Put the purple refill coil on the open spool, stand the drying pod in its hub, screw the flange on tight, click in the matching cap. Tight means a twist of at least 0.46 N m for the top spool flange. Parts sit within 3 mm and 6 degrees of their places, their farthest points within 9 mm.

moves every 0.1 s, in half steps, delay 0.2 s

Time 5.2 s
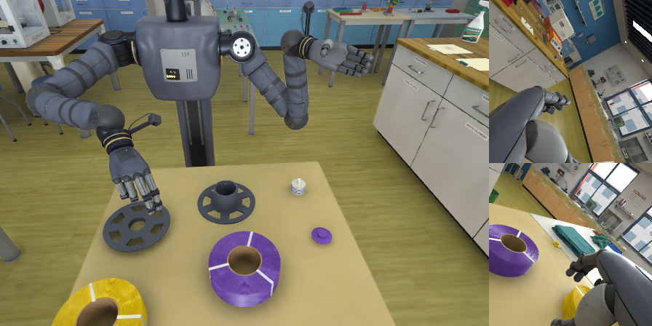C538 R459617360524592468554460426064t515508624i524586625m506586625r490540566l478539560e364592433 L572555433505491401401485496096t515512623i521394624m504394625r487393622l472396602e556634498

B522501549
B516501536
B510501523
R494498503 L496496501 B504500510
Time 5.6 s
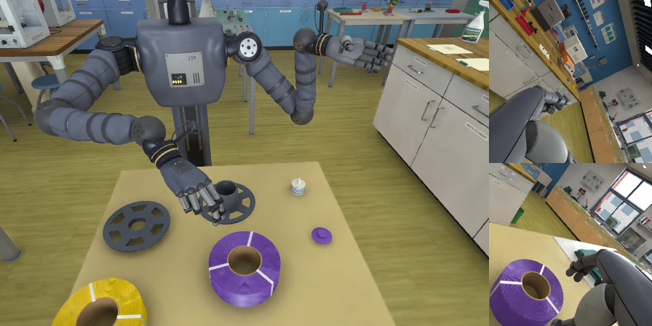C538 R487617355528592472565460435064t515508624i524586625m506586625r490540566l478539560e382592412 L588556444521491403403485481096t515512623i521394624m504394625r487393622l472396602e561634507

R493498501 L496498501
hold
hold
hold
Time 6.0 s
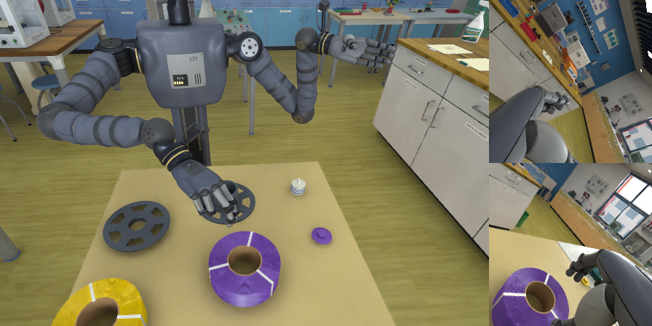C538 R489617355529592472566460437064t515508624i524586625m506586625r490540566l478539560e383592410 L588555446522490403403485479096t515512623i521394624m504394625r487393622l472396602e562634507

L501500499
hold
R500500500500502500500
R500500500
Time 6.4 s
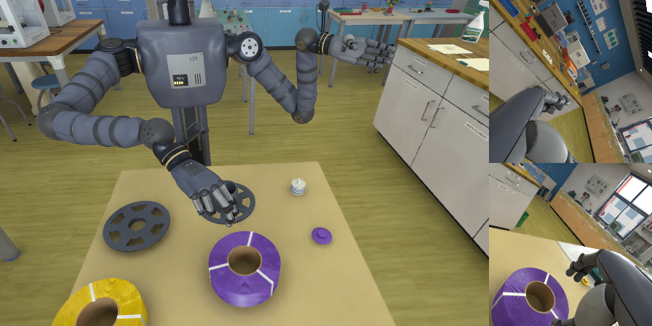C538 R489617355529592472566460437064t515508624i524586625m506586625r490540566l478539560e383592410 L589555446523490403403485479096t515512623i521394624m504394625r487393622l472396602e562634507

hold
R500504500
R501520501
R501538501
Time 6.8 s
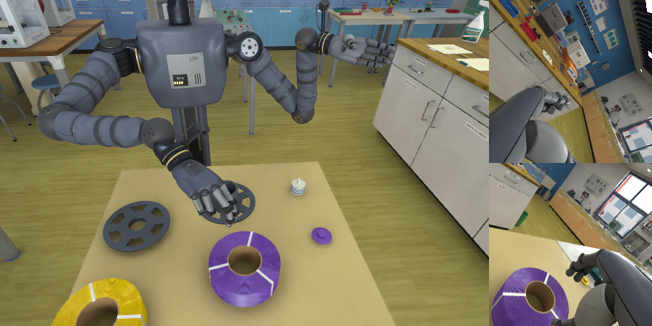C538 R490618355529592472566460436064t515508624i524586625m506586625r490540566l478539560e384592410 L589555446523490403403485479096t515512623i521394624m504394625r487393622l472396602e562634507

R503554503
R504562504500498500500
R503556503
R503540503
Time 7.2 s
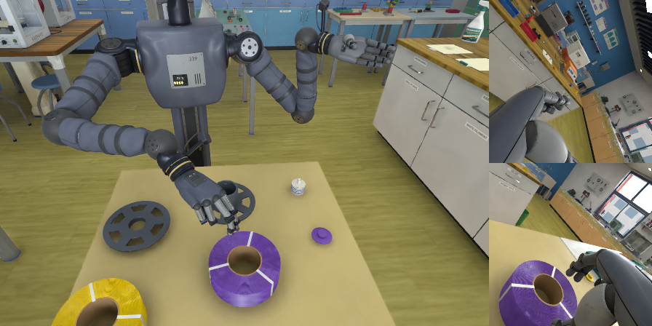C538 R490628355529592473566460436064t515508624i524586625m506586625r490540566l478539560e384598411 L589555446523490403403485479096t515512623i521394624m504394625r487393622l472396602e562634507

R501520501
R501506501
R500500500
hold
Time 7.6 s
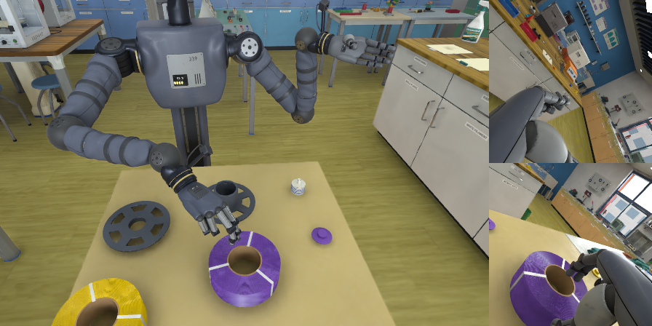C538 R491634356529592473566460437064t515508624i524586625m506586625r490540566l478539560e385601412 L589555446523490403403485479096t515512623i521394624m504394625r487393622l472396602e562634507

R500502500
R504516496
R509532492
R509540492
R506540495e510514505
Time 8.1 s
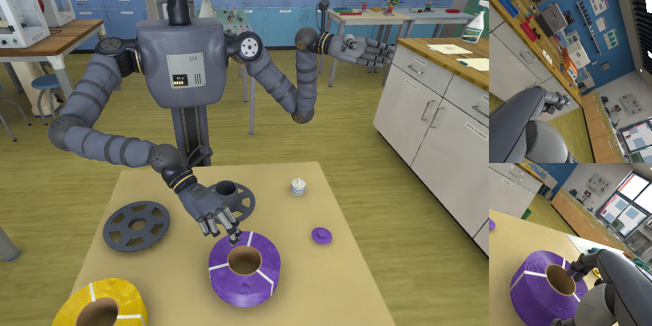C538 R491636355529592473566460437064t515508624i524586625m506586625r490540566l478539560e386603413 L589555446523490403403485479096t515512623i521394624m504394625r487393622l472396602e562634507

R503532497e505510503
R500524500
R497514500
hold
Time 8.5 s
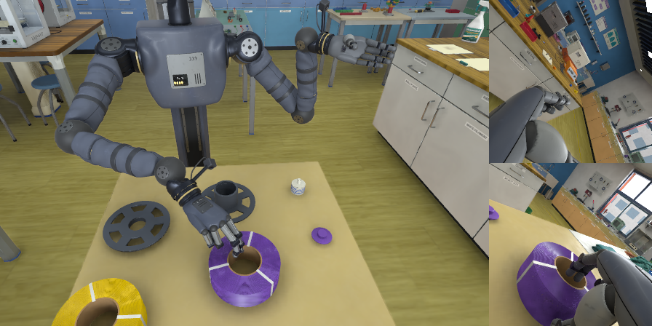C538 R492644354529592473566460437064t515508624i524586625m506586625r490540566l478539560e388606414 L589555446523490403403485479096t515512623i521394624m504394625r487393622l472396602e562634507

R500500500
Rt500505500i500496500m500496500
Rt500506500i500495500m500495500
Ri500495500m500495500
Rt500505500i500495500m500495500
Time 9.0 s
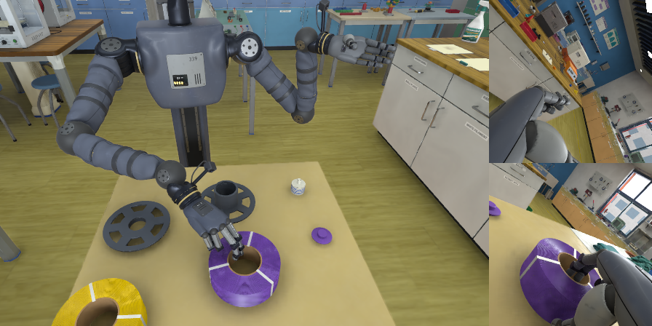C538 R492646354529592473566460437060t515510624i523585625m506584625r490540566l478539560e388606414 L589555446523490403403485479096t515512623i521394624m504394625r487393622l472396602e562634507

Rt500504500i500495500m500495500
Rt500499500i500495500m500495500
Ri500495500m500495500
Rt500501500i500499500m500499500
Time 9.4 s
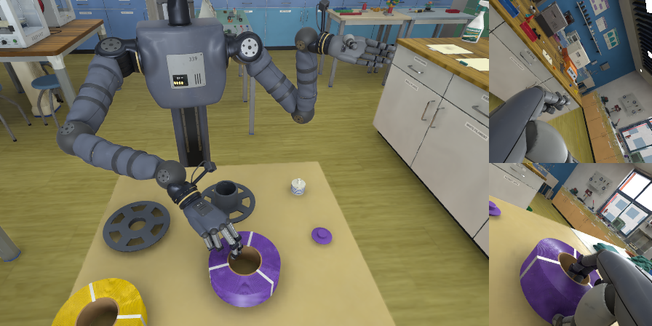C538 R492646354529592473566460437049t515514624i523578625m506578625r490540566l478539560e388606414 L589555446523490403403485479096t515512623i521394624m504394625r487393622l472396602e562634507

Rt501519498i499492499m500492498r500500498l501500499
Rt503537491i499485497m500485495r500500497l501500497
R500496500t504547484i498478494m500479492
R500484500i498478494m499478492r500500497
R500468500t504546483i498475493m499475491r500500497l501501497
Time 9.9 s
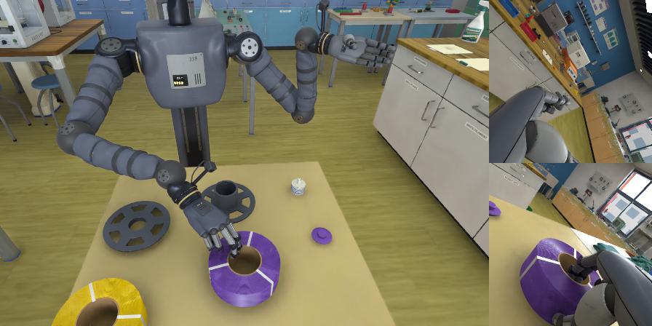C538 R492646354529592473566460436045t515516624i523576625m506576625r490540564l479539558e388606414 L589555446523490403403485479096t515512623i521394624m504394625r487393622l472396602e562634507

R500448500
R500440500t505546482r500500497
R500444503m499477491r500500497l500500498
R500458503
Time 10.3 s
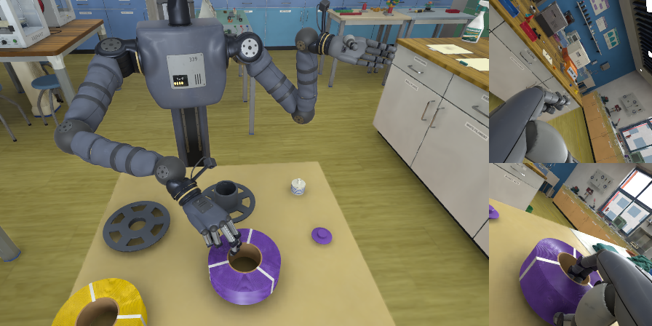C538 R492639354528592473567461436043t514516625i524574625m507574625r490540561l479540555e388602412 L589555445523491403403485479096t515512623i521394624m504394625r487393622l472396602e562634507

R499476501496500496500r500501497l500500498
R499490501
hold
Rt506547482r500501499l500501499
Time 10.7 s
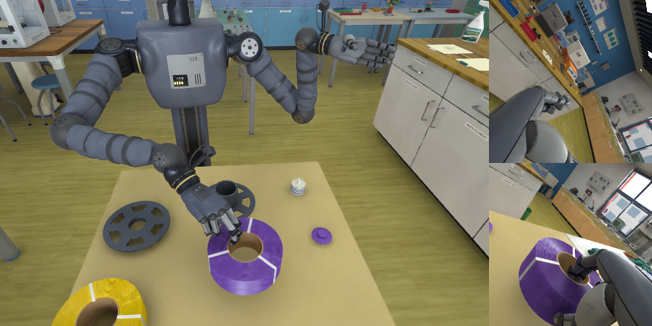C538 R492633354529592473566461436043t514516625i524574625m507575625r490540558l479540553e387600412 L589555445523491403403485479096t515512623i521394624m504394625r487393622l472396602e562634507

hold
hold
R500492503r499501499l500501499
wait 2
R499492501
hold
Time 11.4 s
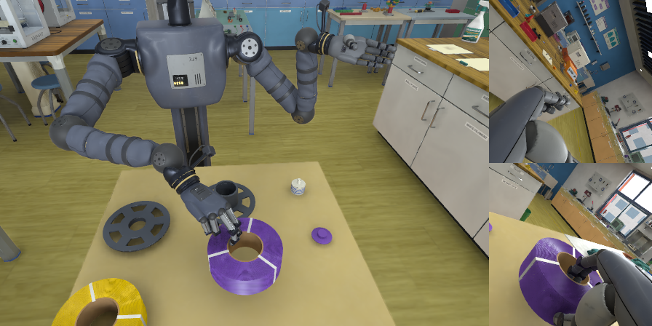C538 R492633354529592473566460436043t514516625i524574625m507575625r490542556l478542551e387600412 L589555445523491403403485479096t515512623i521394624m504394625r487393622l472396602e562634507

hold
R494484514497496497500
R487472530497492497500t507547482r500501500
R482462549497486497500e462478499
R477462561497482497500
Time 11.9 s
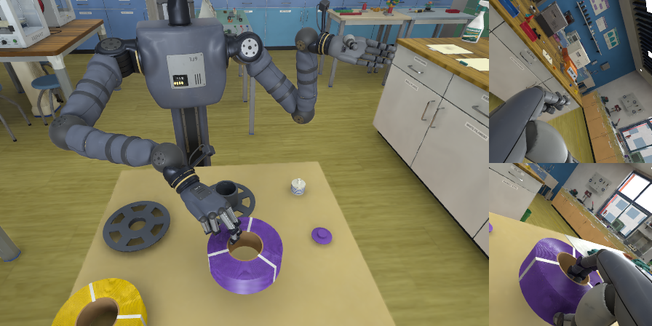C538 R492632356529592473568460438043t515516625i524574625m507575625r490542556l478542551e384599412 L589555445523491403403485479096t515512623i521394624m504394625r487393622l472396602e562634507

R470470578497476497500
R465480593499472499500
R463486600499470499500
R462492601499468499500
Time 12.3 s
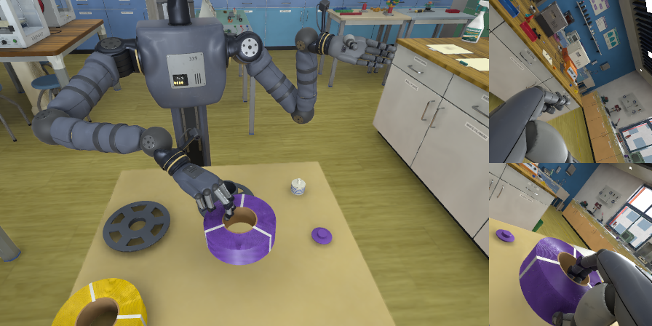C538 R487626371533591477576460449043t516516625i524574625m507574625r490543556l478542551e372595414 L589555445523491403403485479096t515512623i521394624m504394625r487393622l472396602e562634507

R463498597499470499500
R467502589499472499500e452484519
R472506576500476497500
R477508561500482497500
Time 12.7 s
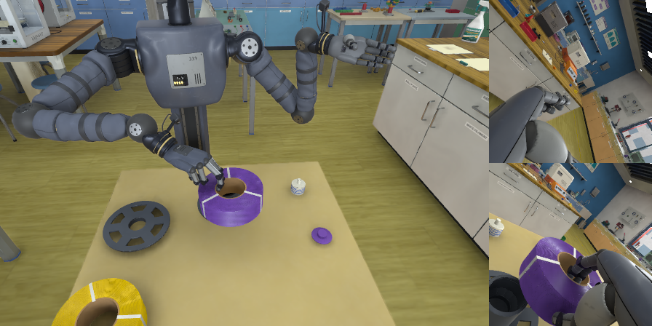C538 R479625392537592485586460468043t516516625i524574625m507574625r490543556l478542551e360593418 L589555446522490403403485479096t515512623i521394624m504394625r487393622l472396602e562634507

R483508544500486497500
R490506528500490497500
R495502512
R497498505
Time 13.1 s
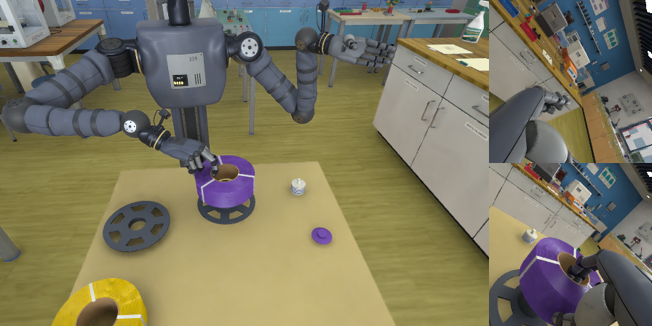C538 R475628404539592490589460479043t516516625i524574625m507574625r490543556l478542551e355592420 L589555446523490403403485479096t515512623i521394624m504394625r487393622l472396602e562634507

hold
R499494501500500497500
hold
hold
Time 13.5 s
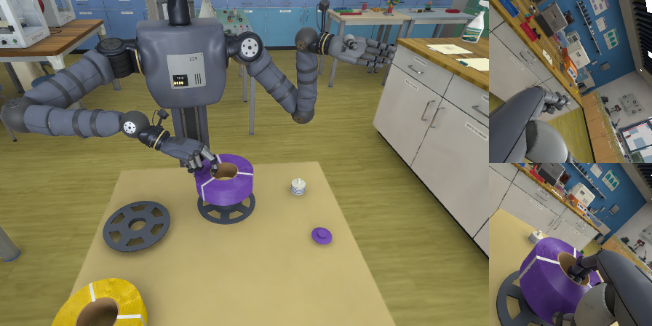C538 R474628405539592490589460480043t516516625i524574625m507574625r490543556l478542551e354592421 L589555446523490403403485479096t515512623i521394624m504394625r487393622l472396602e562634507

hold
R501500501
R500504503
R500506503
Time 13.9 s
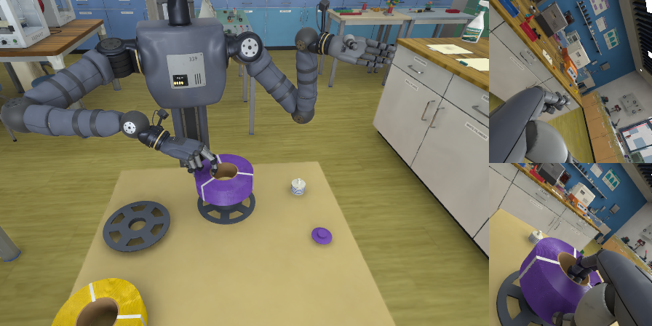C538 R475629405539592491589460480043t516516625i524574625m507574625r490543556l478542551e354593421 L589555446523490403403485479096t515512623i521394624m504394625r487393622l472396602e562634507

R500506503
R500506503
R499506501
R499506501t504547481i498478494
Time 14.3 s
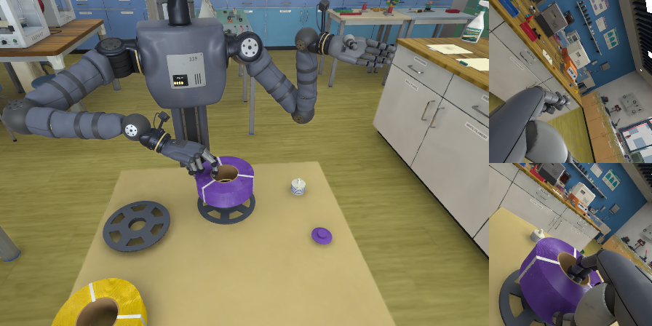C538 R475631406539592491589460480043t516516625i524574625m507574625r490543556l478542551e355594421 L589555446523491403403485479096t515512623i521394624m504394625r487393622l472396602e562634507

R499506501
R499506501
R499506501
R500506503
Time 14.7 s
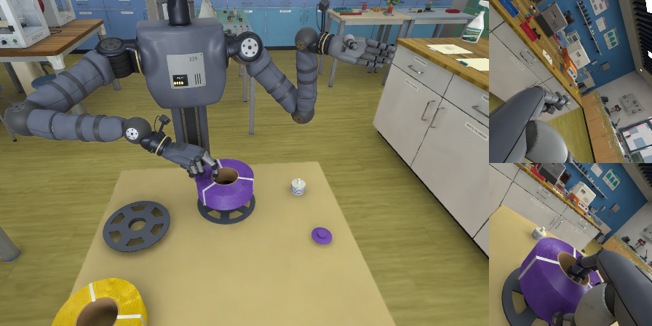C538 R475634406539592491590460480043t516516624i524574625m507574625r490543556l478542551e355596421 L589555446523491403403485479096t515512623i521394624m504394625r487393622l472396602e562634507

R500506503
R500504500
R500504500
R499506501
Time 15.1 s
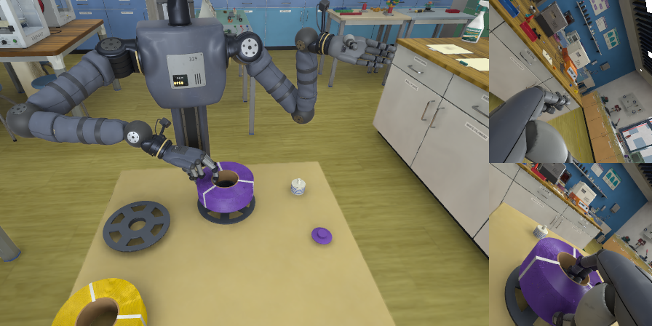C538 R475636406539592491590460480043t516516624i524574625m507574625r490543556l478542551e355597421 L589555446523491403403485479096t515512623i521394624m504394625r487393622l472396602e562634507

R499508501
R499506501
R499504501
R499504501t504546483i498479494m498478491
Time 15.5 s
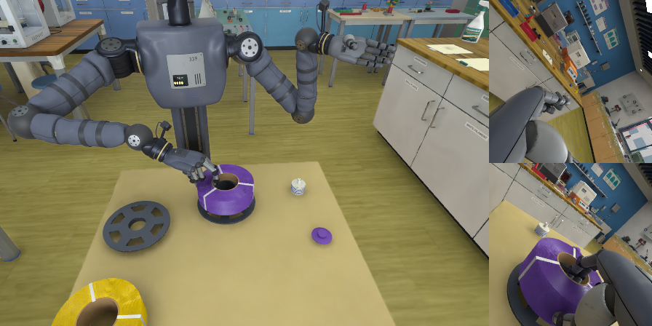C538 R475639406539592491590460480043t516516624i524574625m507574625r490543556l478542551e355598422 L589555446523491403403485479096t515512623i521394624m504394625r487393622l472396602e562634507

R500508500501500499500t501523495i499490498m499489497
Rt500499500i500501500m501500500
R500496503t500499500i500502500m500502500
Rt500498500i500503500m500503500
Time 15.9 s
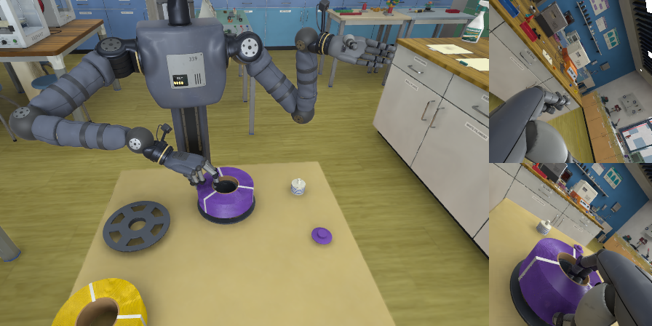C538 R475641405538592491590461479045t515514624i524575625m507575626r490543556l478542551e356599422 L589555446523490403403485479096t515512623i521394624m504394625r487393622l472396602e562634507

Rt501499500i500503500m500503500
Rt500494499i500508500m500508500r500499502l500499502
Rt500496500i500505500m499505500r500497504l500499503
Rt499499500r500498506l501498506
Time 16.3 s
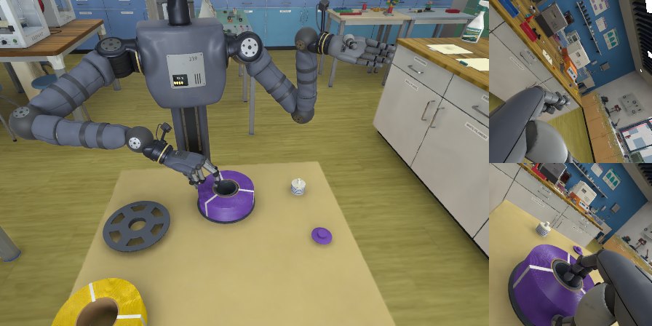C538 R475640406539592491589460480054t516511624i524579626m508579626r490543556l478542551e355599422 L589555446523490403403485479096t515512623i521394624m504394625r487393622l472396602e562634507

Rt499502500r500499504l500499504
Rl500500503
Rt500502500r500500502l500500502
Rr500500502
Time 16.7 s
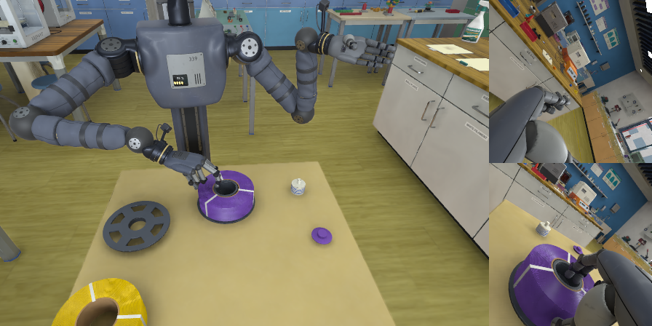C538 R475640406539592491589460479057t515510624i524582625m506583626r490540563l478540557e355599422 L589555446523490403403485479096t515512623i521394624m504394625r487393622l472396602e562634507

Rr500500502
Rr500500502l501500501
Rr500500502l501500501
Rr500500502
Rl500499501
R499502499
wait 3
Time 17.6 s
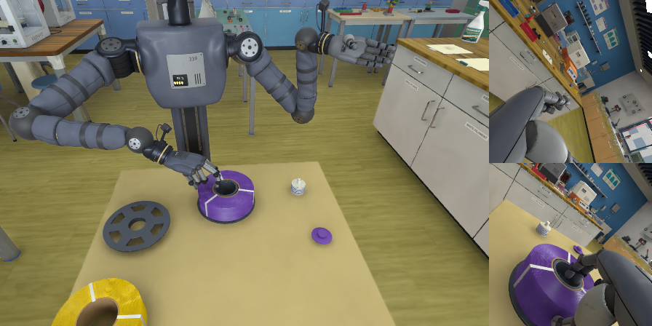C538 R475640406539592491589460479057t515511624i524582625m506583626r490540566l478539559e355599422 L589555446523490403403485479096t515512623i521394624m504394625r487393622l472396602e562634507

Lm500502500
Li498500500m500519499r500511501l500502501
Li496500500m500544485r500542494l502524507
Li495500500m502556462r502564467l506554496
Lm502543456r503553448l507562468
Li498500500m502519467r502525453l504539454
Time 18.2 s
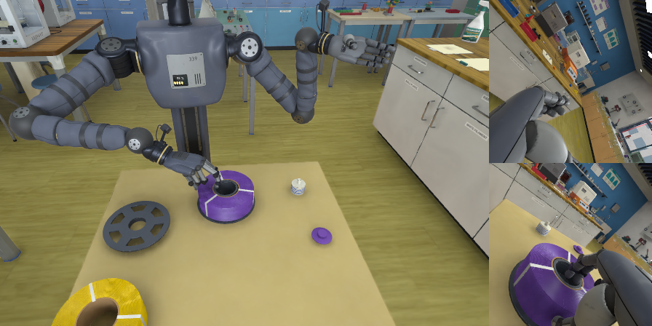C538 R475641406539592491589460479057t515511624i524582625m506583626r490540566l478539560e355599422 L589555446523490403403485479087t515512623i518395624m504426618r487421621l473409608e562634507

Lr501504475l501512464
Lm500501494l501500485
Lt500499500i499501500m500500496r500500497l501500494
R500486500 L499504499503504500500t500491501i499509501
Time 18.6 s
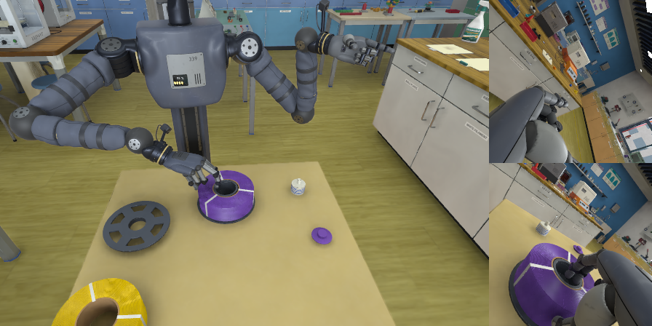C538 R475640406539592491589460479057t515511624i524582625m506583626r490540566l478539560e355599422 L589555446523490403403485479072t515512623i516395624m506456578r490460568l478461564e562634507

R500466500 L495510497507510502500t500488501i500511501
R496446496499502501500 L493514495513516502500t500485501i500515501
R488434487497504503500 L493518495515522502500t500487500i500513500
R469440469493508507500e482452500 L492522494518524502500t500487500i500513500
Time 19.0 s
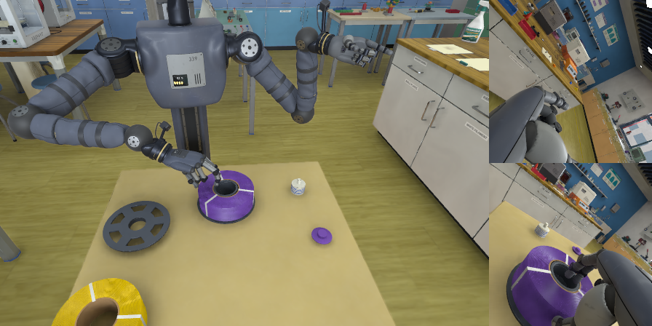C538 R475636405539592491589460479057t515511624i524582625m506583626r490540566l478539560e354596421 L588557445518494402402485483057t515503624i515405625m506456575r490460566l479461560e562634509

R448454445489514512500e470452508 L489524491523526501500t500486500i500512500
R436468431489518515500e467458514 L488526489524530500500t500487500i500512500
R430474425489520515500 L488526489523530498500t500489500i500512500
R433476428488520513500 L489526488523530498500t500491500i500505500
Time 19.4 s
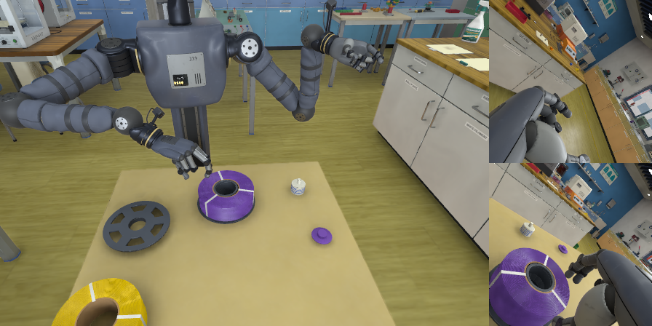C538 R466624396532593483590465474056t515511624i524582625m506583626r490540566l478539560e349586423 L585563443498510400401485500033t515486624i515421625m506456575r490460566l479461560e564633512

R439478434489518515500 L489526488524530497500t500494500i500505500
R451482445491514514500 L488526489523528496500t500498500i500503500
R465488461494510508500 L488526487522528494500i500502500
R480494478497506505500 L488528487522530491500t501489497i501512497m500500498r500499498l500500498
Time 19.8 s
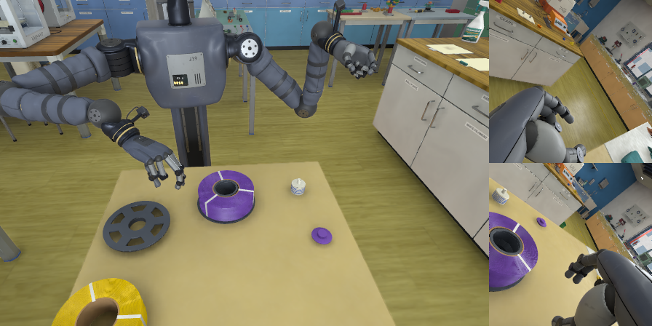C538 R451619381518594472589472464056t515511624i524582625m506583626r490540566l478539560e344581426 L581569441477527407403486520019t515476624i515429625m506456575r490460566l479461560e567630515

R492498491 L488526487522530491500t500499500i500501500m500500499r500499500l500500499
L488526487520530490500t501490498i501510498m500500498r500500499l500500498
L488526487519528488500t499504501i499495501m500500501r500500501l500500501
L487528488519528488500
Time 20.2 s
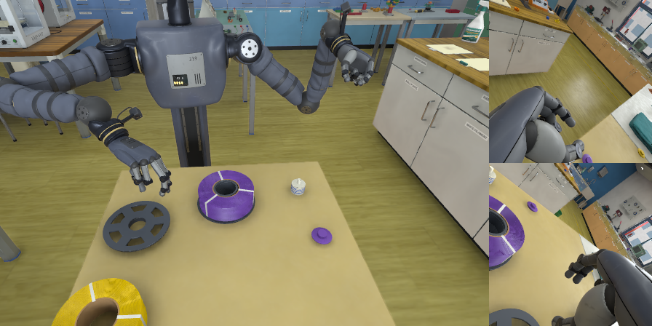C538 R447618377514594469589474461056t515511624i524582625m506583626r490540566l478539560e343581426 L578576438459543420409487539010t516471623i516435624m506456573r490460565l478461559e570626517

L485526486519530488500
L487528485518530487500
L487526485516528485500
L485526486517528483500
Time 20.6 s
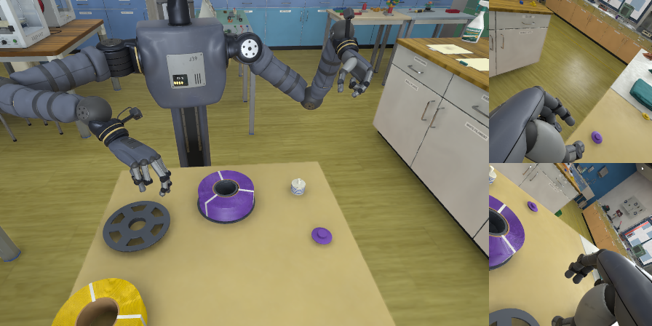C538 R447618377514594469589474462056t515511624i524582625m506583626r490540566l478539560e343581426 L574582436447558438419488557015t515474624i515432625m506456574r490460566l478461560e573622519

L485526486515530481500
L484528485514530482500
L484528485514528482500
L482528486512528481500
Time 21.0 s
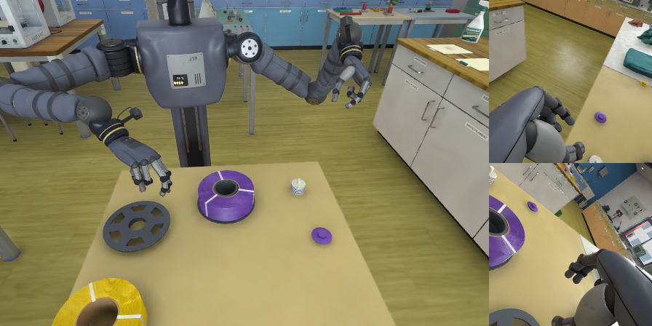C538 R447618377514594469589474462056t515511624i524582625m506583626r490540566l478539560e343581426 L571589434444572458432490573015t515474624i515432625m506456574r490460566l478461560e576617519

L482528486510528481500
L482526486508528479500
L482528486508530479500
L482528486508530479500
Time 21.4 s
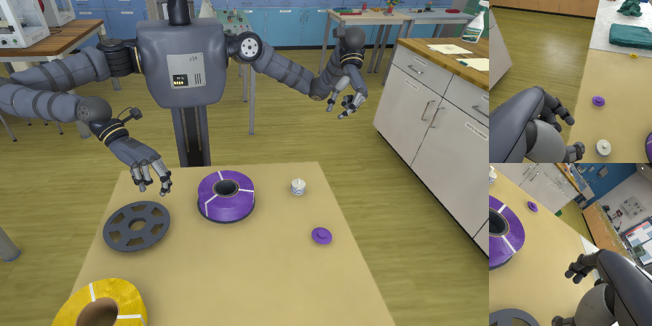C538 R447618377514594469589474462056t515511624i524582625m506583626r490540566l478539560e343581426 L567596431449583477448492585015t515474624i515432625m506456574r490460566l478461560e578613518

L482528486507528478500
L481528488504528478500
L481528488503530479500
L481528488503530479500
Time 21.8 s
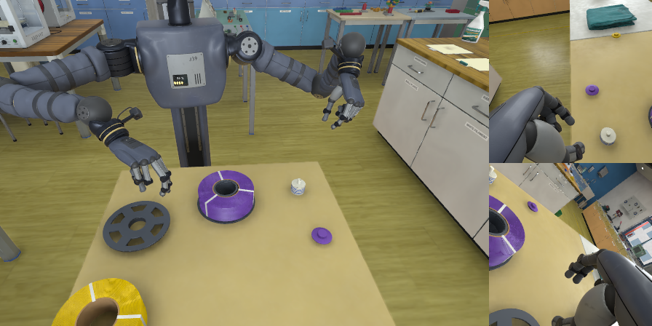C538 R447618377514594469589474462056t515511624i524582625m506583626r490540566l478539560e343581426 L564602429460591493467493594015t515474624i515432625m506456574r490460566l478461560e580610516

L481528488501528477500
L479530489500528476500
L479530489498530477500
L479528489497530479500
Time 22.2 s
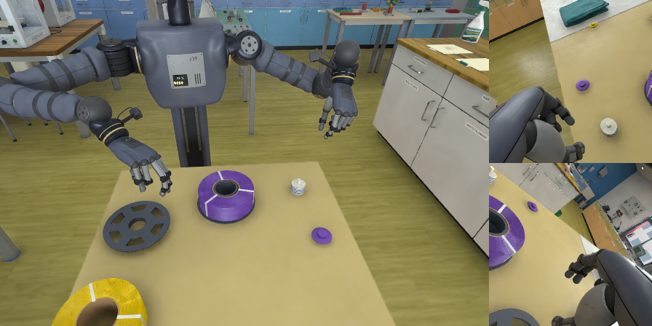C538 R447618377514594469589474462056t515511624i524582625m506583626r490540566l478539560e343581426 L560609427476597501488496599015t515474624i515432625m506456574r490460566l478461560e580610513

L481528490494528478500
L481530490494528478500
L478530490494530478500
L478530490491530478500
